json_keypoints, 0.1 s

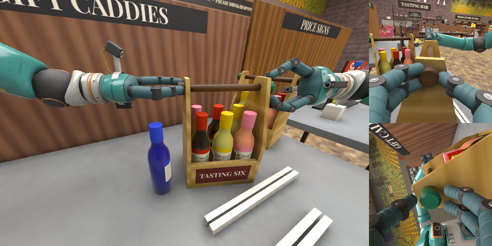R 449 -279 244, 9 100 0, -24 2 -97, 35, tips 0 -27 146, 12 26 147, -12 25 146. L 470 -58 245, -9 -100 -2, -100 9 0, 17, tips 0 18 144, 12 -17 145, -12 -17 146. Base. Head -11 26. Camera 198 -18 294, 88 -18 -43, -20 -98 0
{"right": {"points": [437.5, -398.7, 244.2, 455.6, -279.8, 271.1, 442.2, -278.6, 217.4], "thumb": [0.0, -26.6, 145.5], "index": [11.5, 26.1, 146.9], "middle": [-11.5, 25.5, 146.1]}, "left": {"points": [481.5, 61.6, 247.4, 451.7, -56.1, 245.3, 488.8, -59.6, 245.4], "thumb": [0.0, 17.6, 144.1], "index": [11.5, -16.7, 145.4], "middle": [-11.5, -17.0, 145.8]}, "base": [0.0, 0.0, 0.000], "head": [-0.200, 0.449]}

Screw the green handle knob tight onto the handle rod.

{"right": {"points": [436.9, -397.5, 243.7, 442.6, -277.7, 271.1, 453.6, -278.4, 217.5], "thumb": [0.0, -26.6, 145.6], "index": [11.5, 26.0, 146.9], "middle": [-11.5, 24.7, 146.0]}, "left": {"points": [481.4, 62.3, 247.1, 459.2, -56.1, 245.0, 481.4, -58.2, 245.0], "thumb": [0.0, -8.5, 131.1], "index": [11.5, 4.0, 136.5], "middle": [-11.5, 8.0, 133.7]}, "base": [0.0, 0.1, 0.000]}
